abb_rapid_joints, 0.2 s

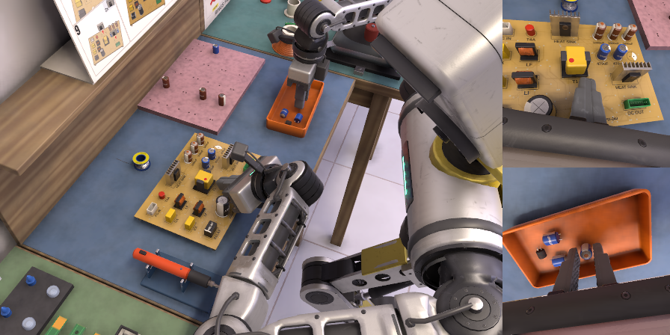R joints 103 97 -98 136 -88 95 -126, 271 -356 792, 0 0 -100, -26 -97 0, 20. L joints 74 14 -90 122 25 -83 78, 402 -91 789, 67 -40 -63, -51 -86 0, 0. Torso joints 228. Base. Camera 292 487 1535, 7 -64 -76, -99 -14 3
T_ROB_R: MoveAbsJ [103.2,97.0,-97.9,135.5,-87.5,94.7,-126.3], vmax, fine, tool0;
T_ROB_R: g_MoveTo 19.9;
T_ROB_L: MoveAbsJ [74.1,13.6,-90.3,121.9,25.0,-82.6,78.0], vmax, fine, tool0;
T_ROB_L: g_MoveTo 0.0;
Set_torso [228.2];
Set_base [0.0,0.0,0.0];

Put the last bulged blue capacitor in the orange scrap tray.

T_ROB_R: MoveAbsJ [103.3,96.9,-97.8,135.5,-87.3,94.8,-126.2], vmax, fine, tool0;
T_ROB_R: g_MoveTo 26.4;
T_ROB_L: MoveAbsJ [73.8,13.5,-90.6,121.3,25.6,-82.4,77.7], vmax, fine, tool0;
Set_base [-0.1,0.0,0.0];
